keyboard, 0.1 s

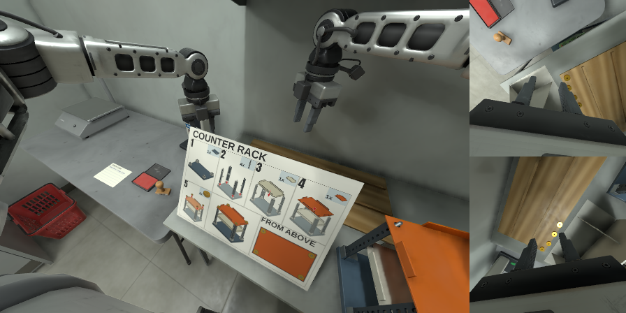R 196 243 393, 0 100 0, 25 0 -97, 44. L -103 311 432, 0 100 0, 94 0 33, 46. Base. Camera 510, 0 69 72, 100 0 0

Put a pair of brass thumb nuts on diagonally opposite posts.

B 1 0 3.0
